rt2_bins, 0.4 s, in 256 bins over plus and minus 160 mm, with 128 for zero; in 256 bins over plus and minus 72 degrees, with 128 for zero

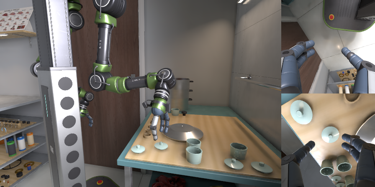R 121 -485 879, 1 0 -100, 97 24 1, 64, tips 0 -41 145, 12 40 147, -12 40 147. L 107 219 711, 15 0 -99, -99 0 -15, 64, tips 0 41 145, 12 -40 146, -12 -40 146. Base. Camera -374 -878 1163, 69 70 -18, 71 -70 -1

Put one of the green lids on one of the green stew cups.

0 133 128 109 128 128 128 126 128 128 128 128 128 128 128 128 128 128 128 128 128 128 128 125 128 128 128 128 128 128 128 128 128 128 128 128
